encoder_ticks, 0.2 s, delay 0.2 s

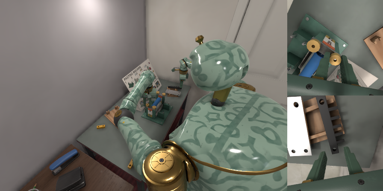R joints 84 58 -75 61 -130 103 -68, 558 -514 857, 0 0 -100, 60 -80 0, 38. L joints 84 -6 -68 70 115 -134 -108, 511 -73 921, 0 0 -100, 73 68 0, 23. Torso joints 261. Base. Camera 4 371 1514, 62 -50 -61, -65 -76 -3
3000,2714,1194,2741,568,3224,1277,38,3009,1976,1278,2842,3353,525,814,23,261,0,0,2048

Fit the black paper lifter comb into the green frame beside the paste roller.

2994,2713,1196,2740,570,3217,1280,38,3004,1974,1286,2841,3352,515,762,15,261,0,0,2048
